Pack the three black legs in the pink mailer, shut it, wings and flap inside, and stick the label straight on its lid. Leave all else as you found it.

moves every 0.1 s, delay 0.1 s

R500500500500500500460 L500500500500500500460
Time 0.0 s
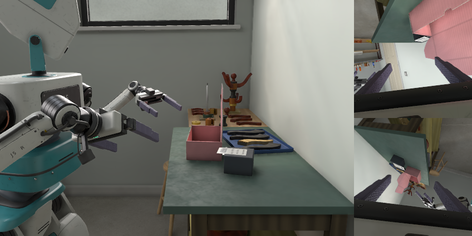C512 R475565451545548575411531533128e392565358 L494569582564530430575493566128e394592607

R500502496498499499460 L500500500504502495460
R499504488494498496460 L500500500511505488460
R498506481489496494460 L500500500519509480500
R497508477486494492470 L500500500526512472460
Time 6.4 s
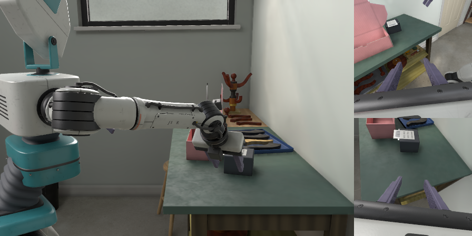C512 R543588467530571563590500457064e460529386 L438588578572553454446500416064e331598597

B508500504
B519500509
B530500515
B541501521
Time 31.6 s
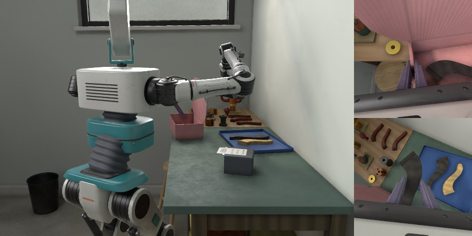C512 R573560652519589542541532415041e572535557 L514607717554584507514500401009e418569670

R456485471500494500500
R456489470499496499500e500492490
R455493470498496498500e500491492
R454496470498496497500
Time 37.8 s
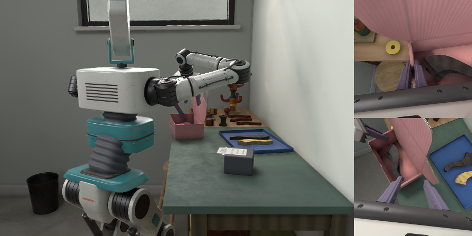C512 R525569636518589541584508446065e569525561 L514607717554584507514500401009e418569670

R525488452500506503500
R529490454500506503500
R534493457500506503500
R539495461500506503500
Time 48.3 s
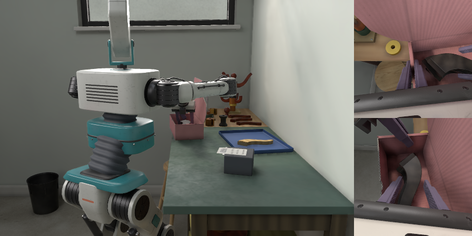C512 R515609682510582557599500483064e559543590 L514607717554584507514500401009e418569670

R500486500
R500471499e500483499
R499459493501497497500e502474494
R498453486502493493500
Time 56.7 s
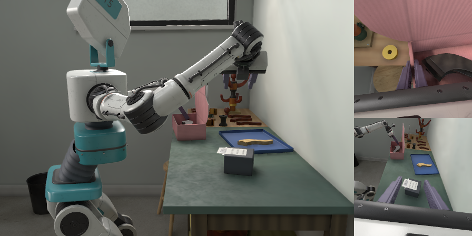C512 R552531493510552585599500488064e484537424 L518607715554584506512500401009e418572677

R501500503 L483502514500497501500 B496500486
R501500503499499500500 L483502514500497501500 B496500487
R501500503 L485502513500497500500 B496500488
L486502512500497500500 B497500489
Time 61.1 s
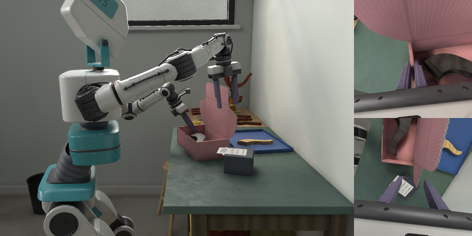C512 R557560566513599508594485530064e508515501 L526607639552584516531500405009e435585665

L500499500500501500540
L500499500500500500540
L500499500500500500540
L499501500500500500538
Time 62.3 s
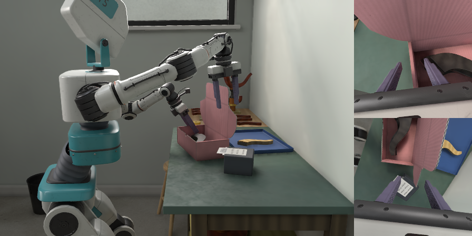C512 R557560566513599508594485530070e508515501 L524605638552584516530500405066e435584665

L483473496501503500500
L485472498502506500500e498482512
L491476506503511501500e491474518
L497480514504516501500e484475518
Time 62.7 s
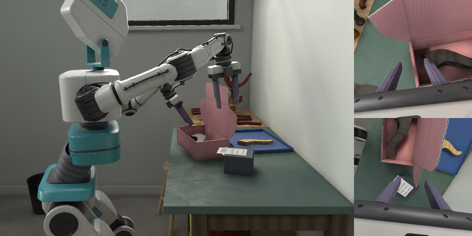C512 R557560566513599508594485530070e508515501 L518593638553584514521503402066e433576670

L503482522504519501500
L507483528504519501500
L509483531505518500500
L511483532505518500500
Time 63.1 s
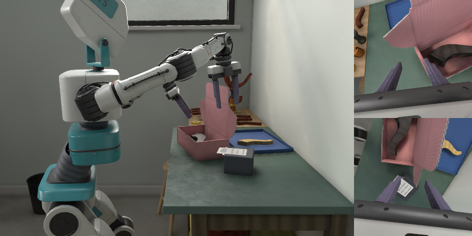C512 R557560566513599508594485530070e508515501 L521586650555584504493509401066e427569676

L514482533505519500500
L515483533505519500500
L516483531505518499500
L517483530505518499500
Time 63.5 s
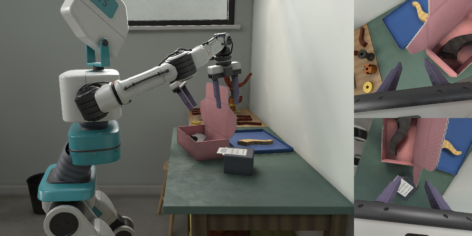C512 R557560566513599508594485530070e508515501 L527578664554584494465516408066e429564677

L518483528506518499500
L519485526506518500500
L520486523506518499500
L520487520506518499500
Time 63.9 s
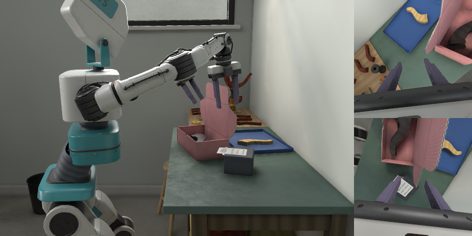C512 R557560566514599508594485530070e508515501 L535571675552584485441522422066e440558674

L519488514506518498500
L518490507506518498500
L518494499505518498500
L518496491505518497500
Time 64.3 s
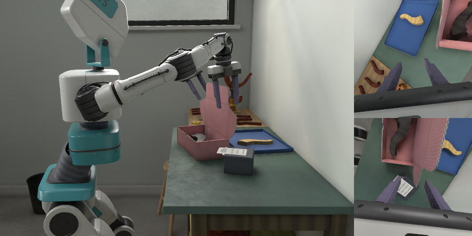C512 R557560566514599508594485530070e508515501 L543567678548584476423529443066e452549669

L518499482505518496500
L518501476505517496500
L515502475504514497500
L512503477503511497500
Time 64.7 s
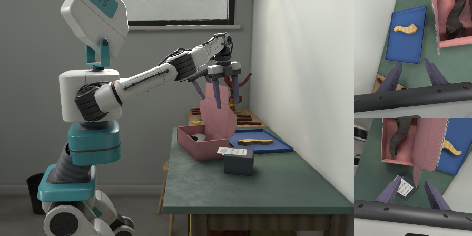C512 R557560566513599508594485530070e508515501 L550567670546584470413535465066e457546665

L507502486501506498500
hold
L500500501500500500500
hold
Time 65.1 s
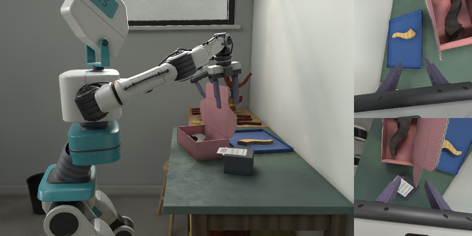C512 R557560566513599508594485530070e508515501 L553567665545583468412538472066e460546662

L500500500
R500502500 L499501499500500500526
R501509501 L497504498
R502517502500501499500 L495507498
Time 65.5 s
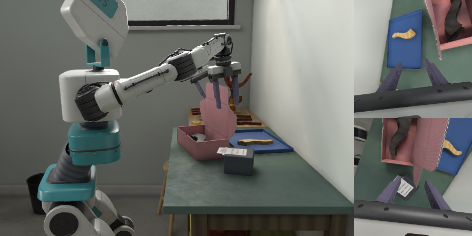C512 R557561566513599508594485530070e508515501 L552568665545583468412538472066e460547662

R502521502 L497506499
R502522501500500499500
R502521500
R502518500500500499500
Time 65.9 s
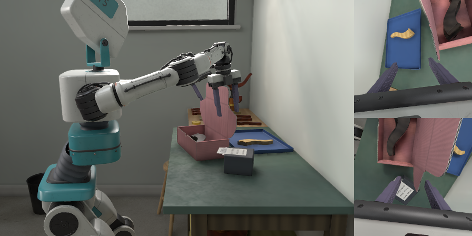C512 R558571567515599508594483529070e510520499 L551569665545583468412538472092e458549664

R501510500
R500503501
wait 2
R500500500500500500460
R500500500500500500460
R500500500500500500460
hold
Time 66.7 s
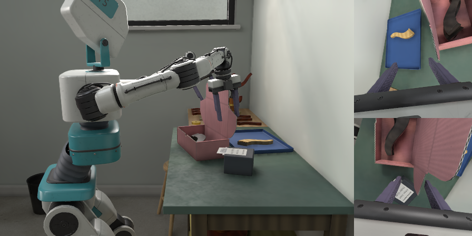C512 R558574567516598508594483529070e511521498 L551569665545583468412538472092e458549664

hold
R500500500500500500460
R500500500500500500467
hold
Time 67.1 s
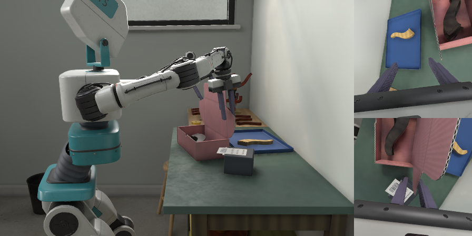C512 R558574567516598508594483529030e511521498 L551569665545583468412538472092e458549664

hold
hold
hold
hold
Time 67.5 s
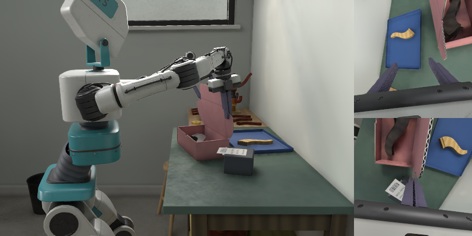C512 R558574567515598508594483529002e511521498 L551569665545583468412538472092e458549664

L498500500
R498501500501505500500 L491500498
R496501501502510500500e499496495 L484499496500500499500
R495501501503514500500 L481500495501501498500
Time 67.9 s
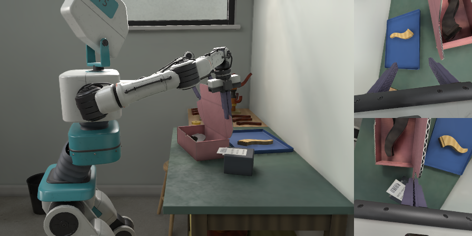C512 R558574567515598508596483524002e511521498 L549569664546583469412538472092e457550665

R494501501503517501500 L481501494501501497500
R494501501504518501500 L482501492500500497500
R494501501504518501500 L483501492500500498500
R494501501504518501500 L485502491500501498500
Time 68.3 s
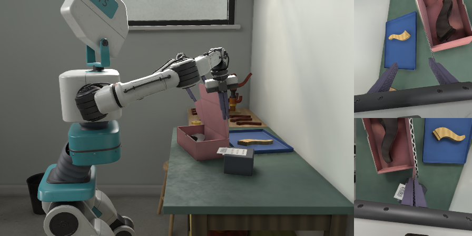C512 R555575567517598508599483495002e511520495 L540569661550581470414543473092e446558671

R494501501503519501500 L488502491
R494501501503519501500 L490503491500500500500
R494501500503519501500e499496498 L492503490
R495501501503519501500e499496500 L493502490
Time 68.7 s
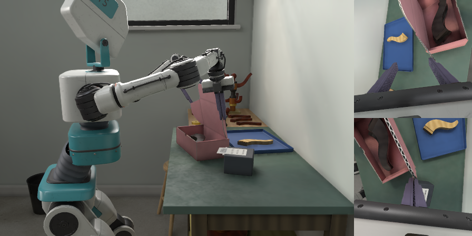C512 R553575568518598509595485471002e511520494 L535570658551581470414544473091e442561672

R495501502503519501500e499497501 L494502489
R495501504503518501500e499497502 L494502489e493501503
R495501504503518501500 L495502489
R496501505503518501500 L497501489
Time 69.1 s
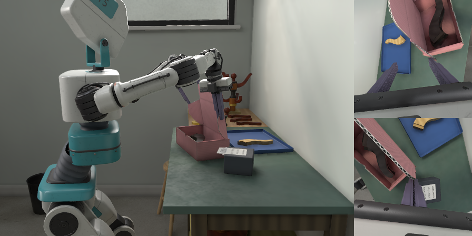C512 R550575569519598508583489445002e510519494 L532571653551581470414544474092e439562673

R496501505503518501500 L498501488
R496501505503518501500 L499501488
R496501505503518500500 L500501488
R495501505503518500500 L500500488
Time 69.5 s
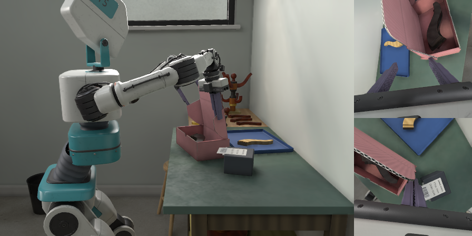C512 R548575571519598507565493424002e510518496 L531571648550581470414544474092e438563674

R495501505504518501500 L501500488
R496501506504518501500e498495504 L502500488
R496501506503518500500 L502500488499500499500
R496501506503518500500 L502501489
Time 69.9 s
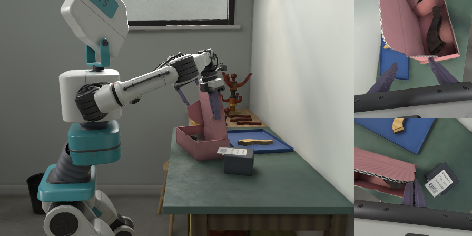C512 R547576573520598507541498409002e509517497 L532572643551581470414544474092e439563673

R496501506504517499500 L502501490500500499500
R494504503505513494500 L498503490501500497500
R490508500505508488500 L493507492501500495500
R488511498505503485500 L489510495502500494500
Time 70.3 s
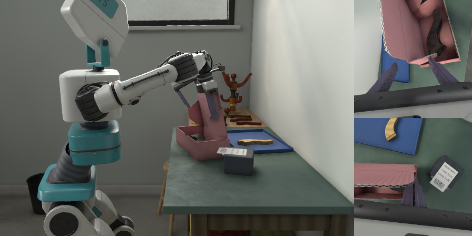C512 R544577574531595509519503402002e509515494 L531573638554579471416548474092e437566673

R488512497504499483500 L488512497502500493500
R489513496504497483500 L488513498502499492500
R490514496503497483500e498494493 L488514499501500493500
R491512496502498485500 L486515499501500494500
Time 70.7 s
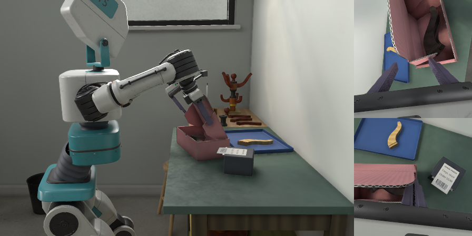C512 R539582573551585516522505403002e509514488 L526578637562574474422557476092e426569676

R493509497501498489500 L485515499501500496500
R497505499500499495500 L483515498501500498500
R499502500500500498500 L484514497500500499500
L491509492
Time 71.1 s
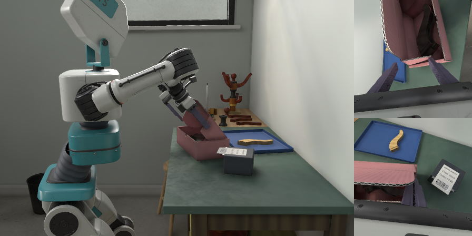C512 R537585572561577519524505403002e508513488 L518585636566571475425562477092e409567678

L500504488
R501500500 L503501490
hold
hold
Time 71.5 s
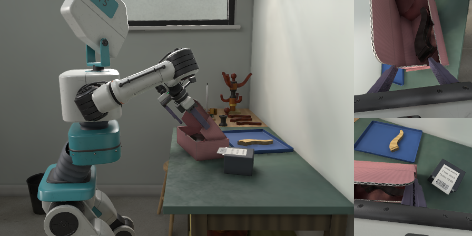C512 R537585572561577519525504403002e508513488 L518586633566571475425562476092e411568678

hold
R501500500500500500540 L500500500500500500480
R501500500500500500540
R501501500500500499540
R501501500500501499540
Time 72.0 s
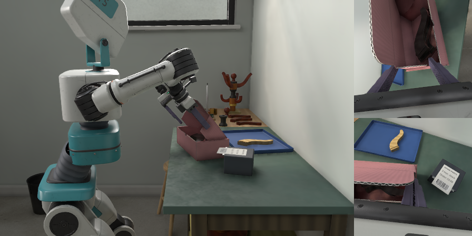C512 R537585572561577519525504403018e508513488 L518586633566571475425562476084e411568678

R500500500500500500540
R500499500500500500524
hold
L499501500500500501493
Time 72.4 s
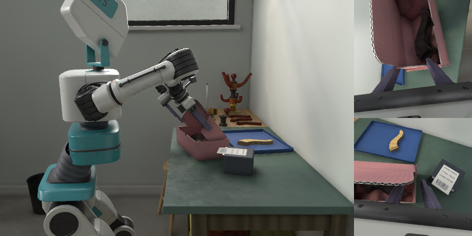C512 R537585572562576519524504403064e508513488 L518586633566571475425562476077e411568678

hold
L500501500500501500504
R496496499
R490487497
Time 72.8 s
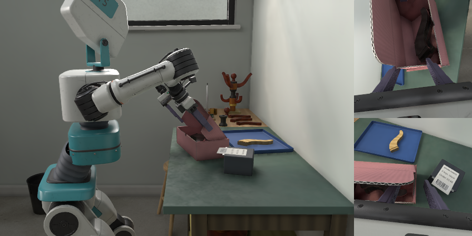C512 R537585572562576519524504403064e508513488 L518586633566571475425562476077e411568678

R485480495500499500500
R483479495499496500500
R482482492498492500500
R478486488497487500500e492489475
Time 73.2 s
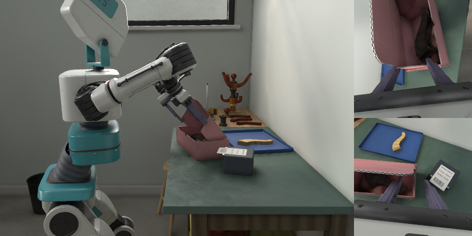C512 R530577570561576521529503404064e506509485 L518586633566571474425562476077e411568678

R475489484496483499500
R475491482496482499500
R478492483496482500500
R483491486496482499500
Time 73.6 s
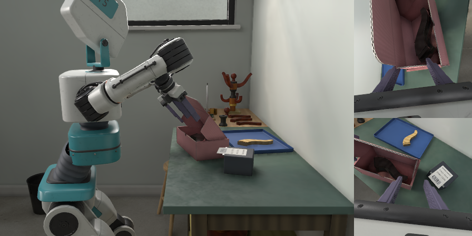C512 R519572562555577532552498414064e503506472 L518586633566571474425562477077e411569678

R489488492496482499500
R497483500497482499500
R505478508497482498500
R512474516497482498500e498499496
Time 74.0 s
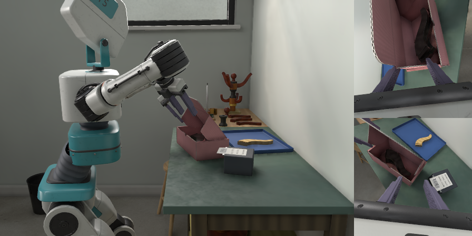C512 R516564561546578543575492435064e499508458 L518586633566570474425562477077e411569678

R517473524497482498500e502498506
R521473530497482498500e506499515
R523475533497482498500
R523478537498481497500
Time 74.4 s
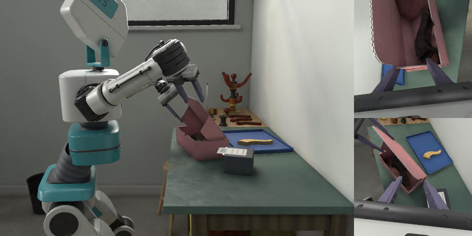C512 R524554571536579550588488455064e501507461 L518586633566571474425562477077e411569678

R521483539498481497500
R518488540498482497500
R514494540498482498500
R511499538498482498500
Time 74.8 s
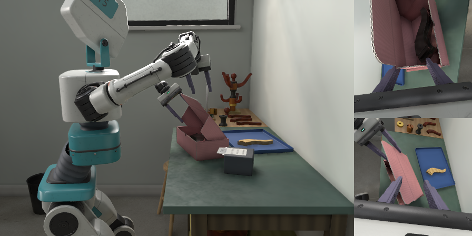C512 R532547588523580555597484482064e506510476 L518586633566571474425562477077e411569678

R508503535499482497500e505508537
R504506532498482497500
R499509526498482498500
R493512518498482498500
